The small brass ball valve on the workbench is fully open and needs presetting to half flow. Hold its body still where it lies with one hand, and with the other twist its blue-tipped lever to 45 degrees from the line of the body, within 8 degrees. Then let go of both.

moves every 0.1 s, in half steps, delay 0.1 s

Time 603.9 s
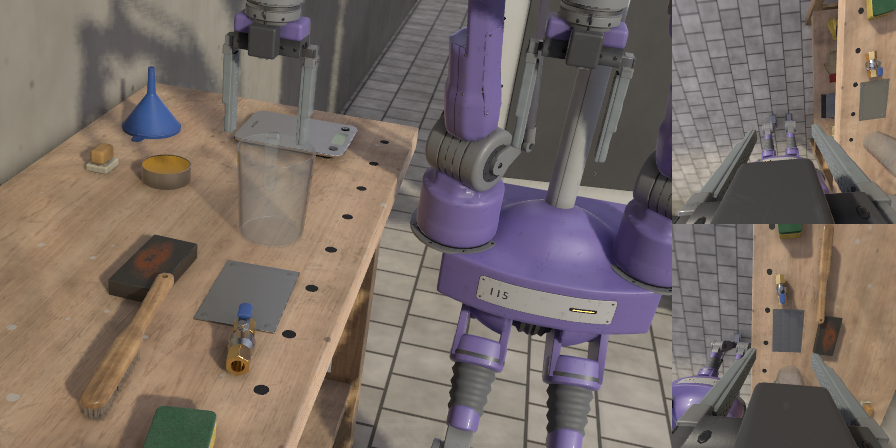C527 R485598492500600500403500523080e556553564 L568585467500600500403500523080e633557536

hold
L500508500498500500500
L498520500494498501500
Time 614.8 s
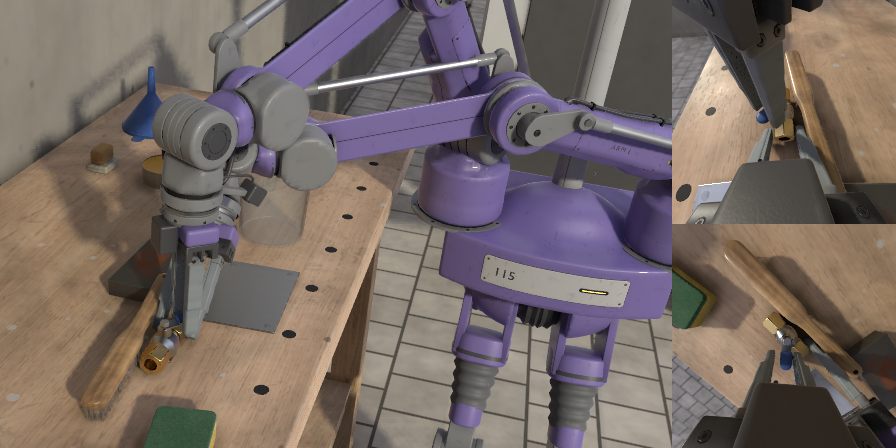C527 R465648463497600499451500587026e533552536 L462656467482569430402497522033e573597536

R509430511 L507458525
R516412520 L507442527
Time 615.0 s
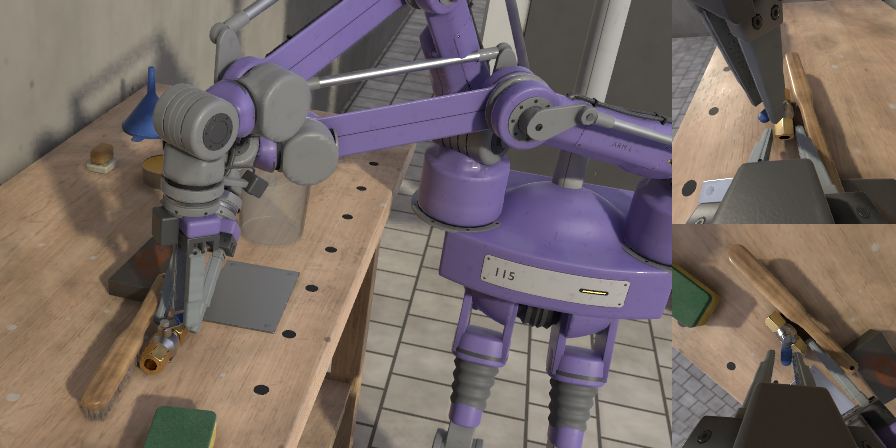C527 R466642463497600499451500587026e535550538 L462653469482569430402497522033e574593537

R525404527 L507432523
R525418527 L504438516
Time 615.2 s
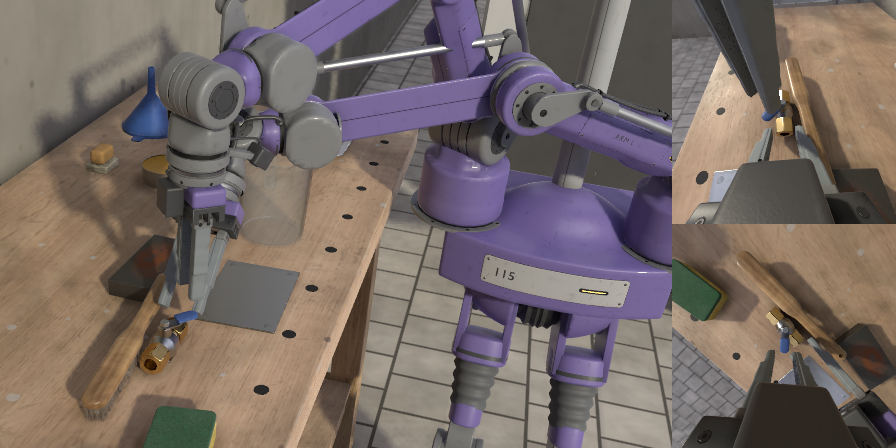C527 R467635465497600499451500587026e537548540 L463648472482569430402497522033e575590538

R518442522 L503454508
R509468513 L500474502
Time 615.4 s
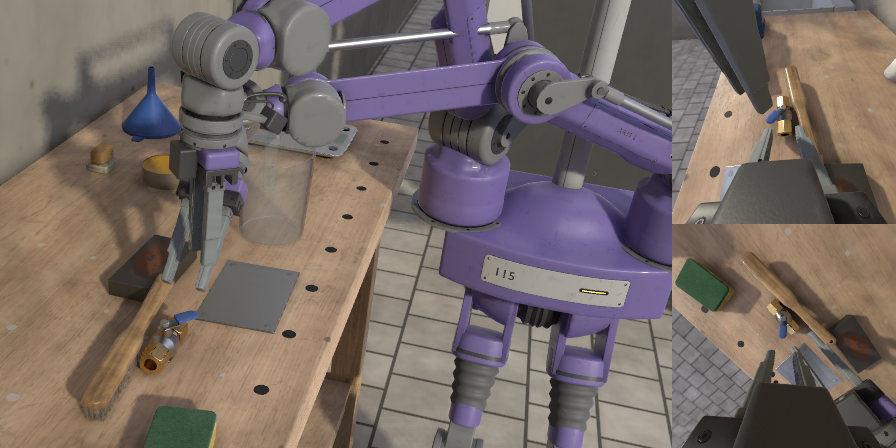C527 R471624468497600498451500587026e542543546 L463640474482569430402497522033e576586539

hold
R500498500
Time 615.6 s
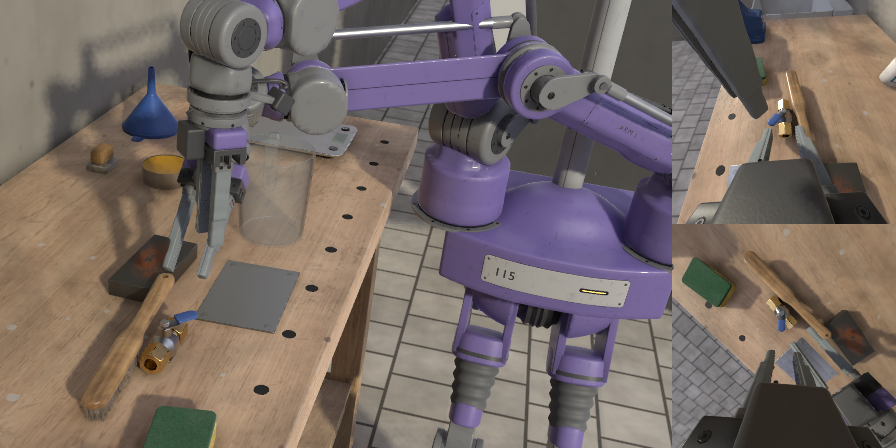C527 R471621469497600498451500587026e542543546 L463638474482569430402497522033e576585539

hold
hold
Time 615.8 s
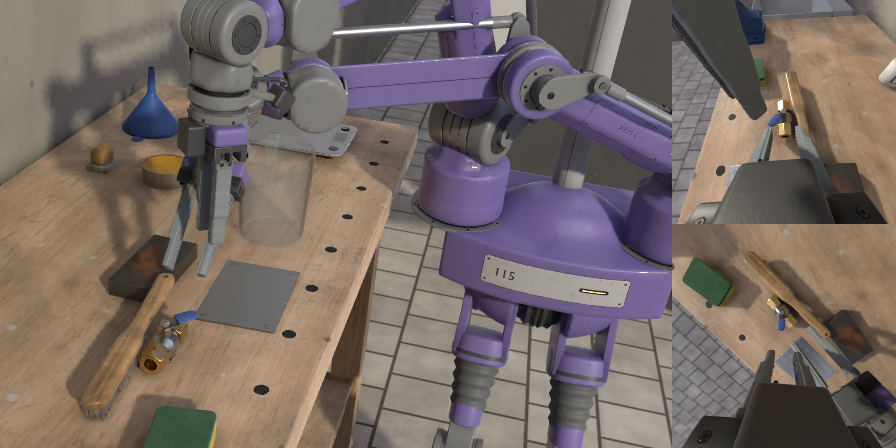C527 R471621469497600499451500587026e542543546 L463638474482569430402497522033e576586539

hold
hold
